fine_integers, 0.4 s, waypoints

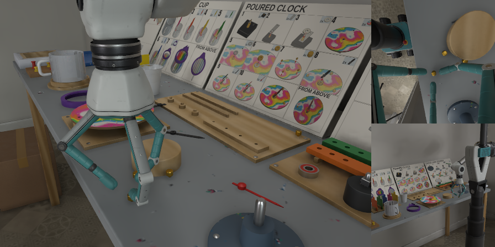R 324 -169 1, 0 -1 -100, 79 -62 1, 32, tips 0 -23 167, 20 11 167, -19 11 167. Camera 179 -519 284, 53 75 -39, 82 -58 0
32393,-16916,91,28179,13699,-66,3249,0,-2283,16703,1974,1099,16722,-1948,1126,16701

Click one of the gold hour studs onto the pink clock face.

32650,-17109,-1443,28291,13755,10,2053,0,-1703,16598,1430,820,16616,-1413,851,16596
